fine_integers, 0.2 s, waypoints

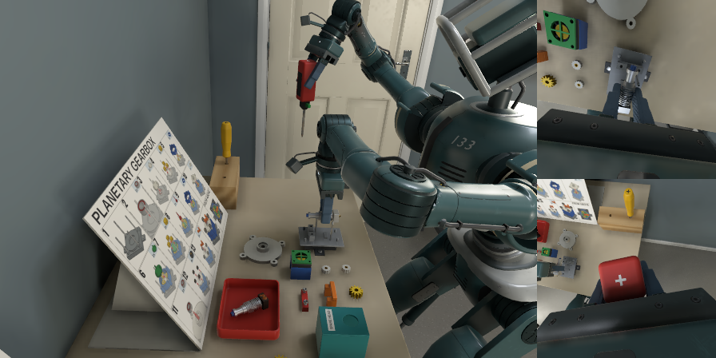R 371 -327 307, 48 13 -87, 27 -96 0, 42. L 363 -7 80, 0 1 -100, -10 -100 -1, 21. Base. Camera 577 743 576, -9 -88 -47, -100 9 3
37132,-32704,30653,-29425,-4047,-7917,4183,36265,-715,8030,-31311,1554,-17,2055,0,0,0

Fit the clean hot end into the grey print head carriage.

37099,-32700,30749,-29424,-4049,-7930,3200,36194,-641,6030,-31323,1682,-32,1267,5,-1,1
